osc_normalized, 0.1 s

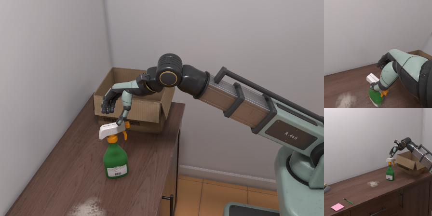R 705 132 255, 34 44 -83, 82 -57 4, 54, tips 15 12 124, 21 81 125, 4 82 125, -13 82 122. Camera 411 763 802, 17 -78 -61, -98 -21 0

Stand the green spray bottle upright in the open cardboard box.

[0.007, 0.012, -0.027, -0.016, 0.028, -0.101, -0.13, 0.000, 0.000, 0.000, 0.000, 0.000, 0.000, 0.000, 0.000, 0.000, 0.000, 0.000, 0.000]
